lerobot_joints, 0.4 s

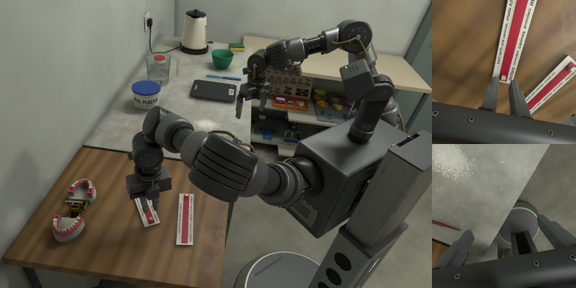R joints 150 -14 -130 90 -28 57 -155, 453 61 121, 0 0 -100, 0 -100 0, 110. L joints 19 132 -25 120 -68 33 100, 260 585 63, 0 0 -100, -18 -98 0, 18. Torso joints 569. Base. Camera -297 838 774, 61 -51 -61, -58 -81 10
{"right_j1.pos": 149.6, "right_j2.pos": -13.7, "right_j3.pos": -130.1, "right_j4.pos": 89.8, "right_j5.pos": -28.1, "right_j6.pos": 57.1, "right_j7.pos": -154.5, "right_grip.pos": 100, "left_j1.pos": 18.8, "left_j2.pos": 131.9, "left_j3.pos": -24.7, "left_j4.pos": 120.0, "left_j5.pos": -67.8, "left_j6.pos": 33.0, "left_j7.pos": 100.4, "left_grip.pos": 17, "t1.pos": 569.2, "forward.pos": 0.0, "left.pos": 0.0, "turn_left.pos": 0.0}

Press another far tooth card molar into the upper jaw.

{"right_j1.pos": 149.5, "right_j2.pos": -13.8, "right_j3.pos": -130.1, "right_j4.pos": 89.7, "right_j5.pos": -28.1, "right_j6.pos": 57.2, "right_j7.pos": -154.5, "right_grip.pos": 100, "left_j1.pos": 18.8, "left_j2.pos": 130.7, "left_j3.pos": -25.5, "left_j4.pos": 120.3, "left_j5.pos": -67.4, "left_j6.pos": 31.6, "left_j7.pos": 100.6, "left_grip.pos": 17, "t1.pos": 569.1, "forward.pos": 0.0, "left.pos": -0.1, "turn_left.pos": 0.0}
